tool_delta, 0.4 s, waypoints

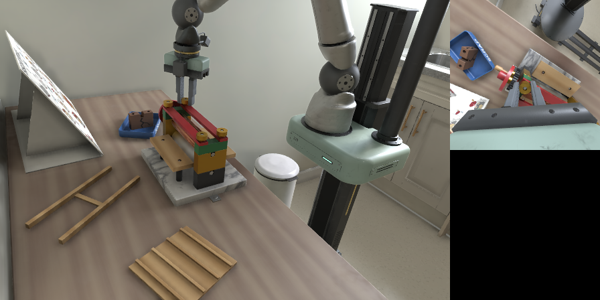R -80 340 844, 0 100 0, 92 0 -39, 23. Base. Camera 506, 4 50 86, 100 -8 0

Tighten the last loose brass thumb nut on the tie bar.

R500500500500500601477 B500500500
